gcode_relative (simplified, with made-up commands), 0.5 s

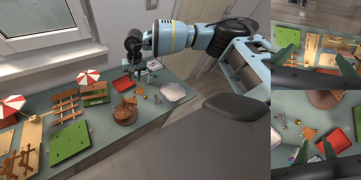R 531 -195 140, -1 0 -100, 32 95 -1, 34. L 324 389 289, 0 0 -100, 0 100 0, 110. Base. Head -26 51. Camera 184 -33 520, 56 -27 -78, -43 -90 0

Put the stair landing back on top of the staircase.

T1 G91 G1 X5.2 Y-5.2 Z-51.9 A0.2 B0.1 C-2.4 S34.0
